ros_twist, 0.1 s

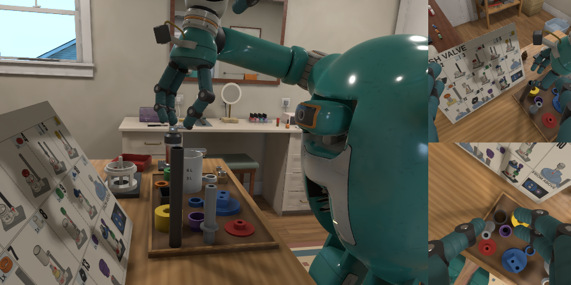R 457 78 253, 22 17 -96, 62 -78 1, 32, tips 0 -26 146, 12 24 146, -12 24 146. L 425 231 425, 70 -45 -56, -57 -82 -4, 126, tips 0 75 145, 12 -74 147, -12 -74 147. Base. Camera 495 589 333, -19 -95 -23, -98 18 5

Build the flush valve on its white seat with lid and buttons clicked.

right_twist: {linear: {x: -0.009, y: 0.007, z: -0.045}, angular: {x: 0.00, y: 0.00, z: 0.00}}
right_gripper: {position: 0.032}
right_thumb: {thumb_x: 0.000, thumb_y: 0.000, thumb_z: 0.000}
right_index: {index_x: 0.000, index_y: 0.000, index_z: 0.000}
right_middle: {middle_x: 0.000, middle_y: 0.000, middle_z: 0.000}
left_twist: {linear: {x: 0.000, y: 0.000, z: 0.000}, angular: {x: 0.00, y: 0.00, z: 0.00}}
left_gripper: {position: 0.126}
left_thumb: {thumb_x: 0.000, thumb_y: 0.000, thumb_z: 0.000}
left_index: {index_x: 0.000, index_y: 0.000, index_z: 0.000}
left_middle: {middle_x: 0.000, middle_y: 0.000, middle_z: 0.000}
cmd_vel: {linear: {x: 0.000, y: 0.000}, angular: {z: 0.00}}
